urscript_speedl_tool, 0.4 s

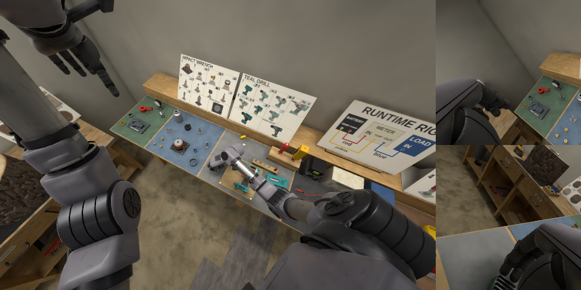R -9 877 321, 1 100 0, -100 1 -9, 29, tips 15 25 124, 22 69 125, 5 69 125, -11 40 66, -27 38 59. L -273 227 309, 0 100 0, 67 0 -74, 96, tips 15 12 123, 26 -105 124, 5 -106 125, -16 -106 122, -40 -102 103. Base. Head -42 61. Camera 1725, 0 87 49, 100 0 0

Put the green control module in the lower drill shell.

speedl(in_tool([0.000, 0.000, 0.000, 0.00, 0.00, 0.00]), a=5) # right
rq_move(206) # right
set_thumb([0.000, 0.009, 0.000]) # right
set_index([-0.002, -0.016, 0.000]) # right
set_middle([0.000, -0.013, 0.000]) # right
set_ring([0.000, 0.000, 0.000]) # right
set_little([0.000, 0.000, 0.000]) # right
speedl(in_tool([0.000, 0.000, 0.000, 0.00, 0.00, 0.00]), a=5) # left
rq_move(0) # left
set_thumb([0.000, 0.000, 0.000]) # left
set_index([0.000, 0.000, 0.000]) # left
set_middle([0.000, 0.000, 0.000]) # left
set_ring([0.000, 0.000, 0.000]) # left
set_little([0.000, 0.000, 0.000]) # left
set_base([0.000, 0.000, 0.000])
set_head([0.00, 0.00])
